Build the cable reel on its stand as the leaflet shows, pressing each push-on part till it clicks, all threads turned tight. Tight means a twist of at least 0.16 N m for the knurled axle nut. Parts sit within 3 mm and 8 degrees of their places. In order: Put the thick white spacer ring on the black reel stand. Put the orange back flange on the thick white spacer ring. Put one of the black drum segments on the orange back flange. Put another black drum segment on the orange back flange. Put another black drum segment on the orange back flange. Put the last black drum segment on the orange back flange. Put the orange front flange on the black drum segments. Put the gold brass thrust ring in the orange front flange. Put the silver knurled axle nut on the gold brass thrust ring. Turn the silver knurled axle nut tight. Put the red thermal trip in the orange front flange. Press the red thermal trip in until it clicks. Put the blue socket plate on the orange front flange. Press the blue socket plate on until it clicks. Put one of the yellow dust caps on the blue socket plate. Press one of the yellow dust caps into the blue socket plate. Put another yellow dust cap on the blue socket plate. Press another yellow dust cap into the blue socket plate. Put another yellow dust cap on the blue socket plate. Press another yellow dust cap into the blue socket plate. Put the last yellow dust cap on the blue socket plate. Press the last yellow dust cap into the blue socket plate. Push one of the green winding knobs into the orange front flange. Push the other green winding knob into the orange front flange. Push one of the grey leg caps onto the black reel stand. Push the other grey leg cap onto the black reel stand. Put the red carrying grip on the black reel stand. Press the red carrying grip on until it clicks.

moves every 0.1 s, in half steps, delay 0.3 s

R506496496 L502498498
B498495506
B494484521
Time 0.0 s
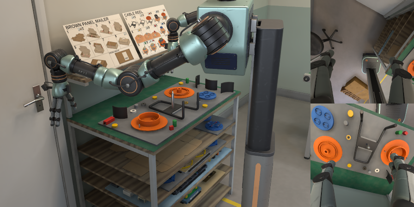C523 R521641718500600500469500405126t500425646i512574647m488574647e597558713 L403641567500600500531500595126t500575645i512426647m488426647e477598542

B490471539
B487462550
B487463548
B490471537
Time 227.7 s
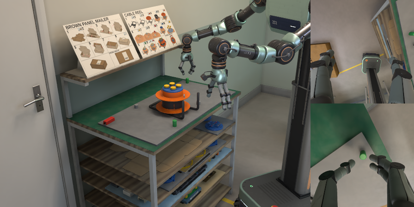C523 R549686824500600500593500537034t500474645i512525647m488525646e624601814 L562641592500600500463500593126t500575645i512426647m488426647e635597620

R502542496
R502522498502500502500
hold
hold
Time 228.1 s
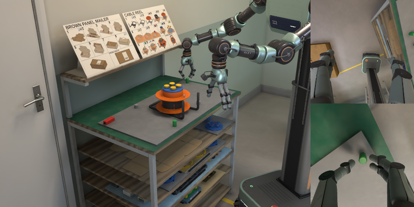C523 R549694824501600499593500536034t500474645i512525647m488525646e622606808 L562641592500600500463500593126t500575645i512426647m488426647e635597620

Rt500504500i500496500m500496500
Rt500505500i500495500
Ri500495500m500496500
Rt500505500i500495500m500496500
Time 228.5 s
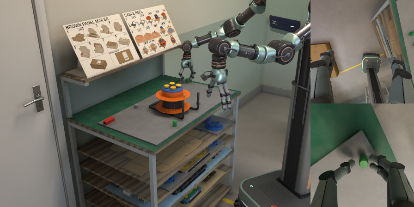C523 R549697823500600500593500536034t500474645i512525647m488525646e621607806 L562641592500600500463500593126t500575645i512426647m488426647e635597620

Rt500505500i500495500m500496500
Ri500495500m500496500
Rt500505500i500495500m500496500
Rt500505500i500495500m500496500
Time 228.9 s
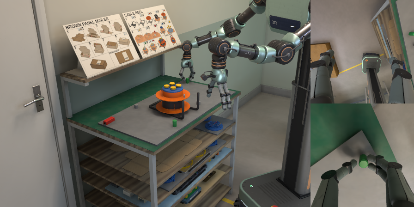C523 R549697823500600500593500536023t500479645i512519647m488521646e621607806 L562641592500600500463500593126t500575645i512426647m488426647e635597620

Rt500499500i500500499m500496500
Rt500501499i500498499m500499500
Rt500515493i500488495m500490496
Rt500528486i500479491m500482492
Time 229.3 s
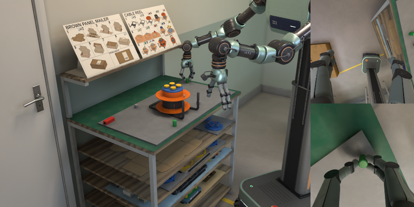C523 R549697823500600500593500536015t500484646i512516647m488516646e621607806 L562641592500600500463500593126t500575645i512426647m488426647e635597620

Ri500479491m500481492
Ri500479491m500481492
hold
hold
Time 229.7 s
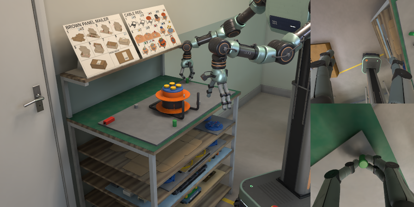C523 R549697824500600500593500536012t500486645i512514646m488515646e621607806 L562641592500600500463500593126t500575645i512426647m488426647e635597620

R508480496
R516466492
R532460484
R540464477
R530478480t500525487i500477490m500480491
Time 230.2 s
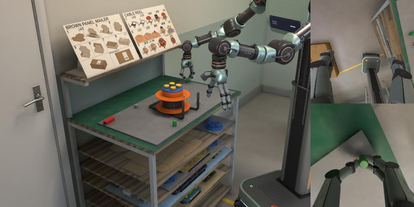C523 R550696823500600500593500537011t500487645i512514646m488515646e622607807 L562641592500600500463500593126t500575645i512426647m488426647e635597620

R514490490
Rt500523488i500479491m500481492
hold
hold
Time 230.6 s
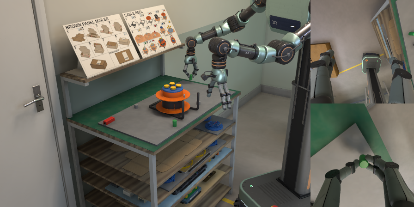C523 R556690820500600501593500537011t500487645i512514646m488515646e630601816 L562640592500600500463500593126t500575645i512426647m488426647e635597620

hold
B503501501
B511503505
B523506511
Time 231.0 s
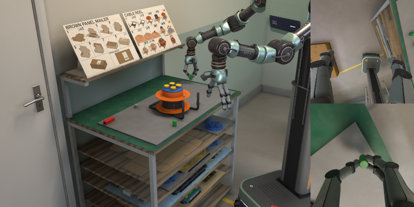C523 R556690819500600500593500536011t500487645i512514646m488515646e630601816 L562641592500600500463500593126t500575645i512426647m488426647e635597620

B535509516
B545511521
B551513524
B555515527
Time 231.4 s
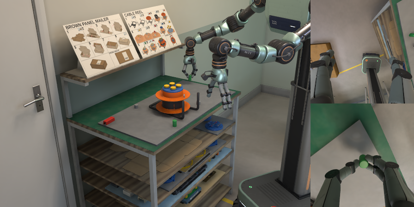C523 R552689816499600500593501538011t500487645i512514646m488515646e625601813 L562640588500600499462500593126t500575645i512426647m488426647e633597617

B557515527
R508496502500500500500 B555515527
R506496502 B550513524
B544512521
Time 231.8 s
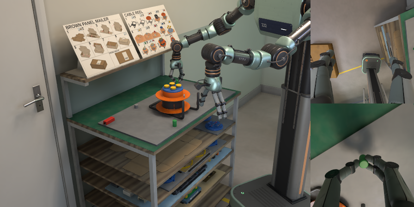C523 R526690792500600500590500544011t500487645i512514646m488515646e600601795 L551641565501600500456500590126t500575645i512426647m488426647e622597600

B535509517
B524506512
B511503506
hold
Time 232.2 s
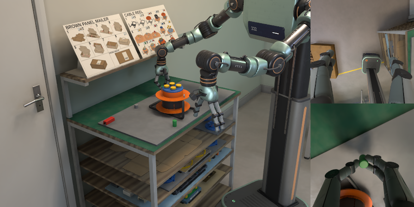C523 R502690766500600500586500550011t500487645i512514646m488514646e576601775 L544641542500600500449500586126t500575645i512426647m488426647e612598582

hold
hold
hold
hold
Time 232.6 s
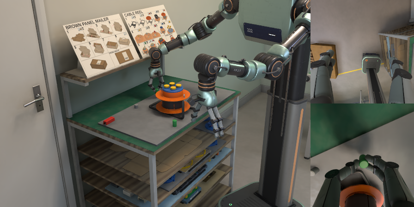C523 R495690757500600501585499552011t500487645i512514646m488514646e570601768 L542641534501600500447500585126t500575645i512426647m488426647e610598576

hold
hold
hold
Rm500481491
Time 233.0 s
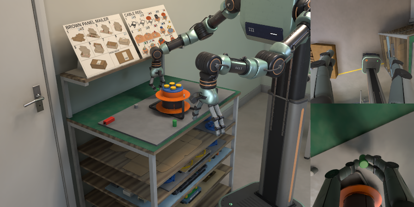C523 R496690758500600500585500552011t500487645i512514646m488514646e570601768 L543640535500600500448500585126t500575645i512426647m488426647e609597576

hold
R504490492500496500500
R506470470500488500500
R513448448502478498500
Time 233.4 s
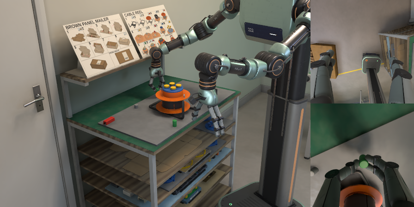C523 R496690758500600500585500552011t500487645i512514646m488514646e570601768 L543641535500600500447500585126t500575645i512426647m488426647e610598576

R517430434502468498500
R519422426502464498500t500524488i500478490m500480491
R519420424502464496500t500527485i500475488m500477489
R519424422502464496500t500530482i500472486m500475487
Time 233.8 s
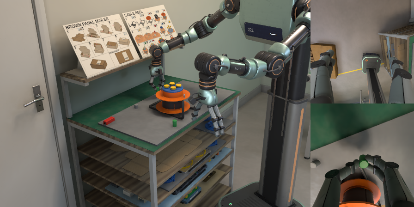C523 R497685753501600501581499559011t500487645i512514646m488514646e570599770 L542641535500600500448500585126t500575645i512426647m488426647e609597576

R519434420502464498500t500532480i500471485m500473486
R519452422504468498500
R517480434502476498500t500531481m500474486
R513500452500484500500t500528484i500474487m500476488
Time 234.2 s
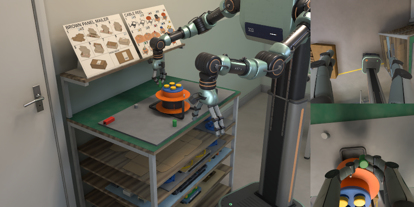C523 R500669737502600503562496578010t500487644i512514646m488514646e568594773 L543641535500600500447500585126t500575645i512426647m488426647e609597576

R508504478500492500500t500523488i500478490m500480491
R504500494t500522489i500479491m500481491
hold
hold
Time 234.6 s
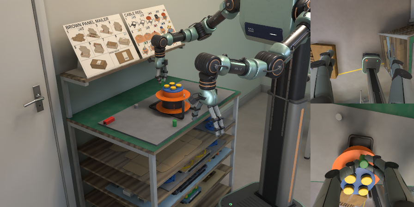C523 R503664723502600505547495588010t500487644i512514646m488514646e568602766 L543641535500600500448500585126t500575645i512426647m488426647e609597576

hold
R504510504498500500500
R506522508496500500500
R504526506
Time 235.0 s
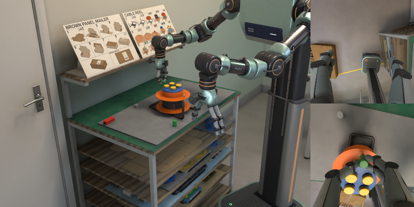C523 R503664723502600505546494589011t500486645i512514646m488514646e568604765 L543641535500600500448500585126t500575645i512426647m488426647e609597576

R502524500
R500522496
R498516494
R498508496
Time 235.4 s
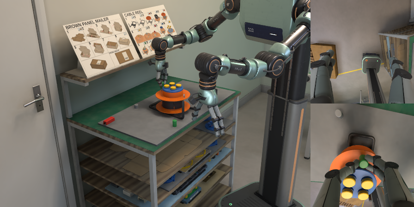C523 R503668724502600503546496589011t500486645i512514646m488514646e569604765 L543641535500600500448500585126t500575645i512426647m488426647e609597576

R502502498
R504500500t500526486i500476489m500478490
Rt500529483i500473487m500476488
R504502500t500532481i500471485m500473486
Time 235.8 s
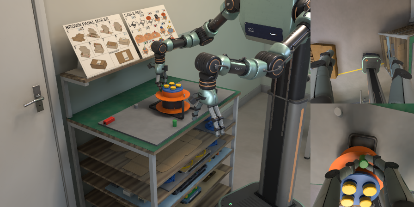C523 R503672723502600503546496589011t500486645i512514646m488514646e570608762 L543641535500600500448500585126t500575645i512426647m488426647e609597576

R504512500
R504522500
R504530500
R506536500t500532479m500475487
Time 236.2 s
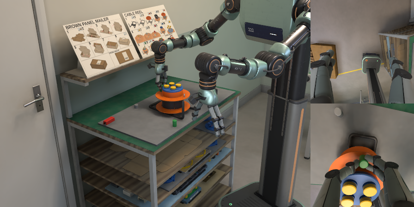C523 R503672723502600503545496589010t500487645i512514646m488514646e570608762 L543641535500600500448500585126t500575645i512426647m488426647e609597576

R506536500
hold
hold
R508534502
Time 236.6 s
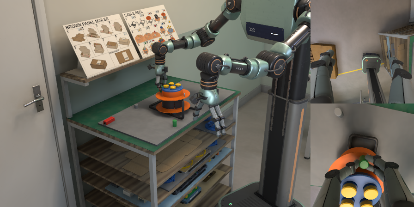C523 R502674723501600504545496589009t500488643i512514646m488514645e570610760 L544640535500600500448500585126t500575645i512426647m488426647e609597576

R508530502
R508512502
R508494502t500524487i500477490m500480492
R508492502t500509496i500492497m500493498
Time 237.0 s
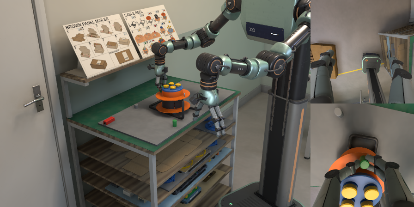C523 R502674722501600505545496589009t500489643i512515646m488515644e570610759 L543641535500600500448500585126t500575645i512426647m488426647e609597576

Rt500500499i500501500m500501500
Rt500499500i500502500m500502500
Rt500498500i500503500m500503500
Ri500503500m500503500
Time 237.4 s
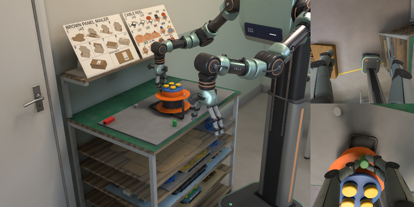C523 R502673723502600504545496589012t500487644i512516646m488516645e570609761 L542641535500600500447500585126t500575645i512426647m488426647e609597576

Rt500498500
Rt500499499
Rt500499500i500501500m500498500
Rt500496501i500502500m500500501
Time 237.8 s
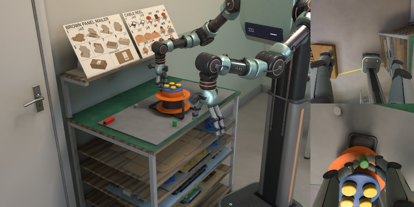C523 R503673723502600503546496589018t500484644i512519646m488519645e570608762 L543641535500600500447500585126t500575645i512426647m488426647e609597576

R504494500500498500500m500501501
R500474502496486498500
R496454506492468496500t500497501
R492446510486442490500m500502500
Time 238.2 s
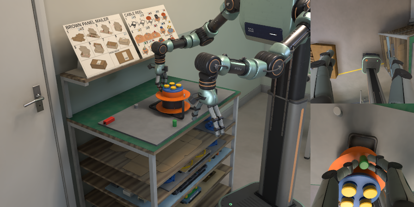C523 R503673723502600503545496589021t500482644i512521646m488519646e570608762 L543641535500600500448500585126t500575645i512426647m488426647e609597576

R490450510482422486500t500495501i500504500m500505500
R490458490484424492500
R494468464488438504500t500496500i500503500
R501480424490450520500t500498500
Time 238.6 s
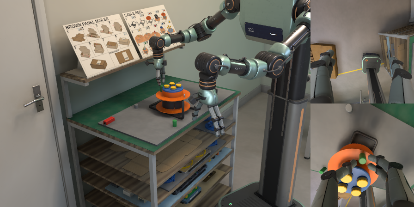C523 R502664724507600498517501599026t500478645i512522646m488521646e567602765 L543641535500600500448500585126t500575645i512426647m488426647e609597576

R507488396488460532500
R513500384484464538500
R519510384484460536500
R525526394494452518500
